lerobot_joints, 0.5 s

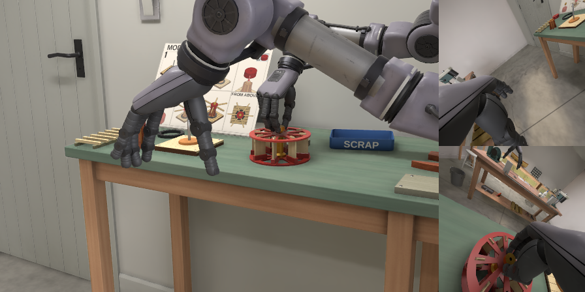R joints 18 25 80 58 -87 -71, 498 -357 902, -1 -1 -100, 38 93 -2, 18, tips 15 31 124, 22 64 125, 5 63 125, -12 41 58, -27 37 54. L joints 0 2 120 7 -83 -6, 456 264 989, 0 0 -100, -99 15 0, 96, tips 15 12 123, 26 -106 124, 5 -106 125, -16 -106 122, -40 -102 103. Torso joints 741. Base. Camera 121 875 1190, 39 -89 -25, -92 -39 -3
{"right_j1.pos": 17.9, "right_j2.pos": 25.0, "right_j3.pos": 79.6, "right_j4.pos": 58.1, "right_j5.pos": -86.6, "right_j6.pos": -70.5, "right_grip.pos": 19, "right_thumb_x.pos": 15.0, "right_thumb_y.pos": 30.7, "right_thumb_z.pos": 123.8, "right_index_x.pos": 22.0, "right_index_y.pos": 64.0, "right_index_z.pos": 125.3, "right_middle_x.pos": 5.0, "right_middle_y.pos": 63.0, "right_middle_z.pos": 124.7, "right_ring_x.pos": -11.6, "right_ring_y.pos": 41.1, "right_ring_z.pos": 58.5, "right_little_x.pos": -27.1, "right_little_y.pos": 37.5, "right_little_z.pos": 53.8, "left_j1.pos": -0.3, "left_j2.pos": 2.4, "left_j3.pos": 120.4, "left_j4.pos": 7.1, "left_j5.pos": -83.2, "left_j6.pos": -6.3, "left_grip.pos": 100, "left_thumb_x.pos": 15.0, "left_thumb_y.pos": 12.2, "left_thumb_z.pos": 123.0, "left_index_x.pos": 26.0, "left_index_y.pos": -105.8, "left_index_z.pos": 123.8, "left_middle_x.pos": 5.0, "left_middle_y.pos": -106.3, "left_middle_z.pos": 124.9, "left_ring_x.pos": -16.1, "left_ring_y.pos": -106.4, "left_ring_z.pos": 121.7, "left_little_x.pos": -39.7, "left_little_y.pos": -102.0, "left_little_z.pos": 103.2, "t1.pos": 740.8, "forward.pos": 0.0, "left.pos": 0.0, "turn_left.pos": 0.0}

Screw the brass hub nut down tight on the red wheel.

{"right_j1.pos": 2.8, "right_j2.pos": 16.4, "right_j3.pos": 97.3, "right_j4.pos": 19.1, "right_j5.pos": -63.5, "right_j6.pos": -4.3, "right_grip.pos": 3, "right_thumb_x.pos": 16.2, "right_thumb_y.pos": 39.4, "right_thumb_z.pos": 121.5, "right_index_x.pos": 22.0, "right_index_y.pos": 58.6, "right_index_z.pos": 124.0, "right_middle_x.pos": 5.0, "right_middle_y.pos": 57.8, "right_middle_z.pos": 123.1, "right_ring_x.pos": -11.6, "right_ring_y.pos": 42.5, "right_ring_z.pos": 55.8, "right_little_x.pos": -27.1, "right_little_y.pos": 38.5, "right_little_z.pos": 52.4, "left_j1.pos": -0.3, "left_j2.pos": 2.3, "left_j3.pos": 120.5, "left_j4.pos": 6.9, "left_j5.pos": -83.2, "left_j6.pos": -6.3, "left_grip.pos": 100, "left_thumb_x.pos": 15.0, "left_thumb_y.pos": 12.0, "left_thumb_z.pos": 123.1, "left_index_x.pos": 26.1, "left_index_y.pos": -105.9, "left_index_z.pos": 123.8, "left_middle_x.pos": 5.0, "left_middle_y.pos": -106.3, "left_middle_z.pos": 124.9, "left_ring_x.pos": -16.1, "left_ring_y.pos": -106.4, "left_ring_z.pos": 121.7, "left_little_x.pos": -39.7, "left_little_y.pos": -102.0, "left_little_z.pos": 103.2, "t1.pos": 740.7, "forward.pos": 0.0, "left.pos": -0.1, "turn_left.pos": 0.0}
